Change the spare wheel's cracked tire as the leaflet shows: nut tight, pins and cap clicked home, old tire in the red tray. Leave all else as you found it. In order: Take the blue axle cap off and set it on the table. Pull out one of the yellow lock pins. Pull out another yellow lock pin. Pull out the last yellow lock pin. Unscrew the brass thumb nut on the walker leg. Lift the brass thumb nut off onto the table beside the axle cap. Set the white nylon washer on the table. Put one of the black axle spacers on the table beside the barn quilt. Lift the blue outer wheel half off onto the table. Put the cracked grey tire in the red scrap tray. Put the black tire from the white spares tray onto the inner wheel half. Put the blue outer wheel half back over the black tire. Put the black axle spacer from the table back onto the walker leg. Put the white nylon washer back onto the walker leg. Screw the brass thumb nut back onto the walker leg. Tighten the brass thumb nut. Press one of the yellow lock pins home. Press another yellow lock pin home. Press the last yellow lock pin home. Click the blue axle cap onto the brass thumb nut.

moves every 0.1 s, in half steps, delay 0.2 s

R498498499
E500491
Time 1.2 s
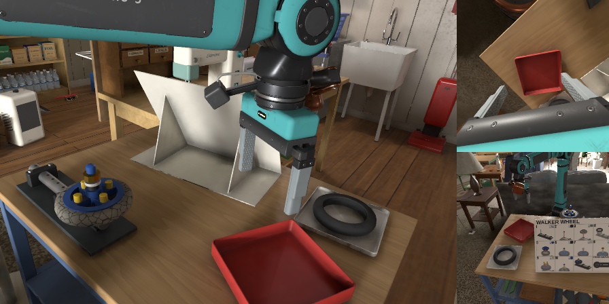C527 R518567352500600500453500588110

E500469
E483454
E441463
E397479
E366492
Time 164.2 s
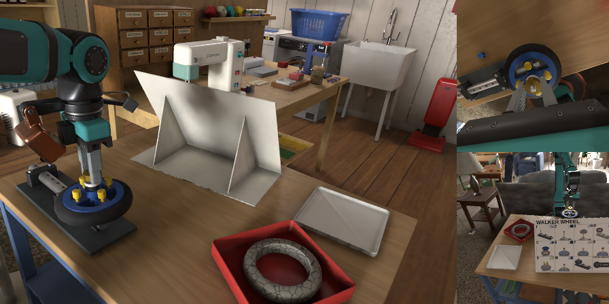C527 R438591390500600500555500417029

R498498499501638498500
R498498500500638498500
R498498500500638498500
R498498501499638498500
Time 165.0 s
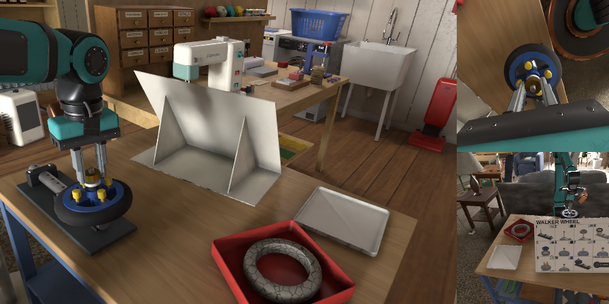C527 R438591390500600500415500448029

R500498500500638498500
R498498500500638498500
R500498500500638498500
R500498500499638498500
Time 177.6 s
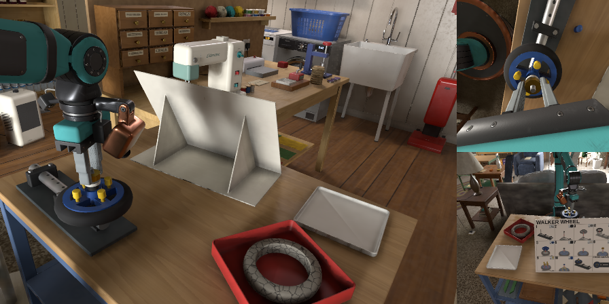C527 R438591390500600501518499598030

hold
hold
R498498500500506500500
R498498500500510500500
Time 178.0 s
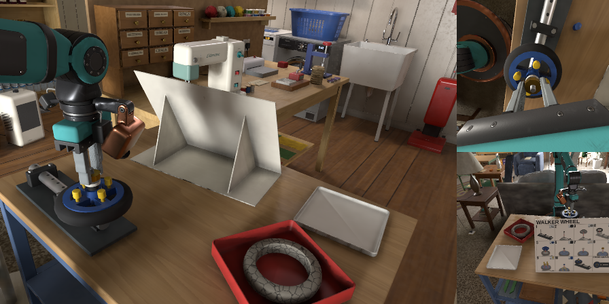C527 R438591390500600500520500598030

R498498500500510500500
hold
hold
hold
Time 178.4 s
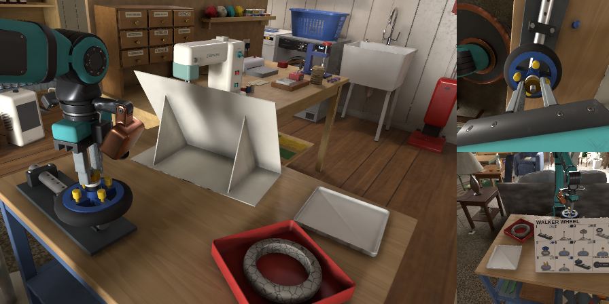C527 R438591390500600500525500597029

R498498501502506499500
R498498501502510499500
hold
R498498501500506500500
hold
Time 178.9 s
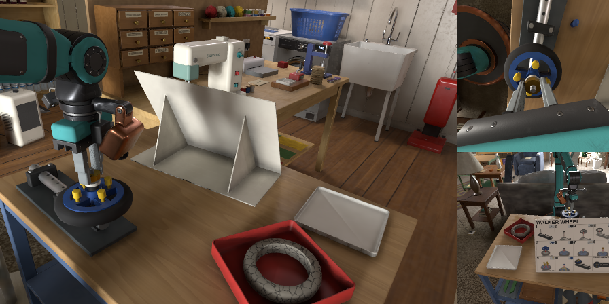C527 R438591390500600500528500596029

hold
hold
R500498500501502502529
R500498500501500502500
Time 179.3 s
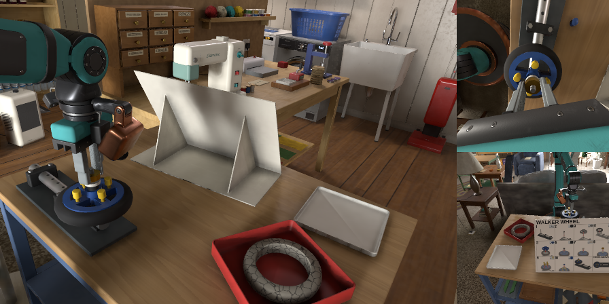C527 R438591390500600500529500596029

hold
hold
hold
R497502497499540498500
R497508497499574498500
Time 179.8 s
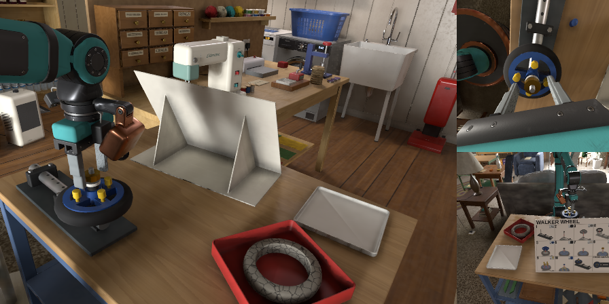C527 R438591390499600500529500596058

R497516497500572500500
R496520497
R497524499500516500500
R499526498
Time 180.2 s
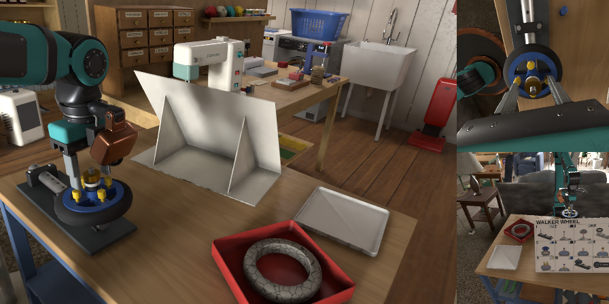C527 R438593390500600501558500581058

R499530498
R499534498
R499532498
hold
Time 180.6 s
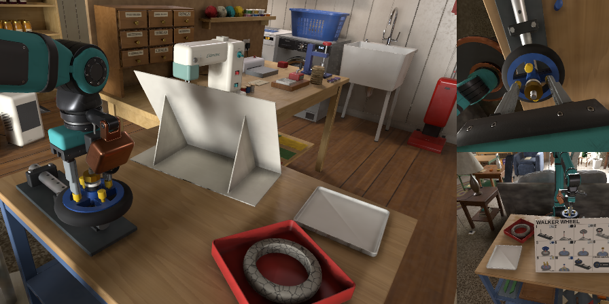C527 R438595390500600501561499579058

hold
hold
R499494498
R499468498498492501500
R498464497498456501500
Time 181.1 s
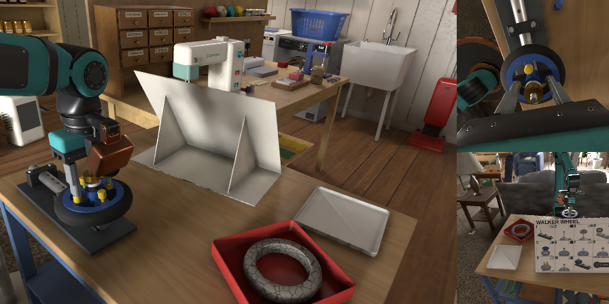C527 R438597390500600501561499579058

R498470497500414500500
R498486497500382500500
R499496498500370500500
R499498498500366500500
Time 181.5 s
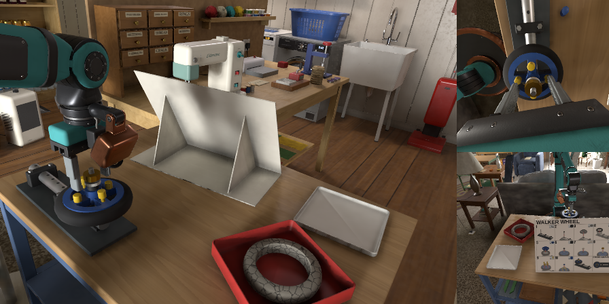C527 R438592390500600501536500593058

R500498498502366500500
R498498498502366498500
R498500499503374499500
R498506499500410500500
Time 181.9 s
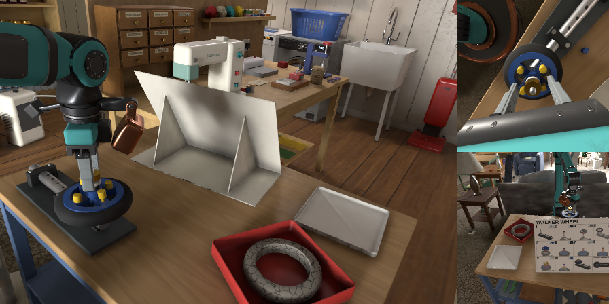C527 R438592390500600500460499592058

R498514499500452500500
R499522499
R499526498
R499530498
